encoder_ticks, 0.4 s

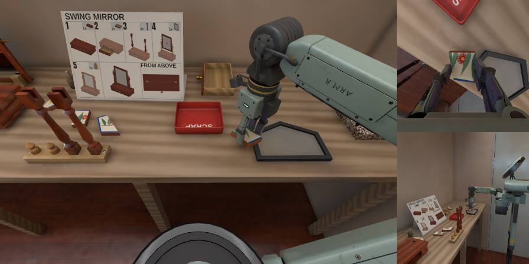R joints 86 106 -72 122 -66 96 2, 575 -137 85, -1 0 -100, 62 -79 -1, 47. Torso joints 608. Base. Head 0 49. Camera 234 0 475, 66 0 -75, 0 -100 0
3032,3255,1232,3437,1295,3144,2066,47,608,0,0,2048,2047,2602

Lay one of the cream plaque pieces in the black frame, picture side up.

3110,3251,1202,3356,1263,3151,2097,38,609,0,0,2048,2047,2602
